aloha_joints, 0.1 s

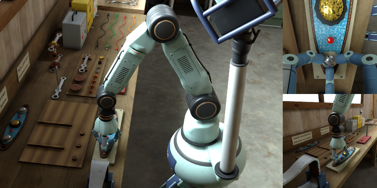R joints -1 17 130 0 25 -140, 343 5 32, -1 0 -100, -78 62 1, 23, tips 0 -20 132, 17 10 133, -16 9 133. Torso joints 273. Base. Camera 379 1095 1090, -12 -80 -59, -99 9 8
[-0.015, 0.303, 2.272, -0.005, 0.437, -2.451, 0.16, 0.000, -0.020, 0.132, 0.017, 0.010, 0.133, -0.016, 0.009, 0.133, 0.273, 0.000, 0.000, 0.000]

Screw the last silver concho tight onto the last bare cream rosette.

[-0.014, 0.305, 2.272, -0.004, 0.435, -2.429, 0.05, 0.000, -0.018, 0.131, 0.012, 0.007, 0.130, -0.012, 0.007, 0.130, 0.273, 0.000, 0.000, 0.000]
